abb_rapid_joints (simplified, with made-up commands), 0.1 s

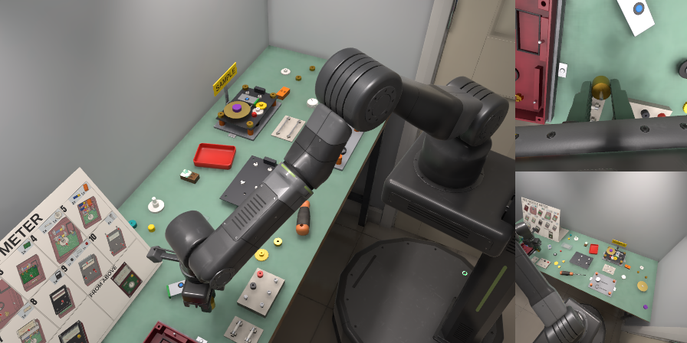R joints -73 64 54 0 61 45, 312 617 67, 0 1 -100, 48 -88 0, 22. Torso joints 492. Base. Camera -84 888 947, 45 -51 -73, -79 -61 -5
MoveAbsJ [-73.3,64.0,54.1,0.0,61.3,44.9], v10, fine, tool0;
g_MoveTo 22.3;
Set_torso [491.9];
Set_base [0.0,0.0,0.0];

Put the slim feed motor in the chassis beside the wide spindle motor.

MoveAbsJ [-71.8,57.3,64.3,0.0,58.0,43.3], v500, fine, tool0;
g_MoveTo 16.4;
Set_base [-0.1,0.2,0.0];
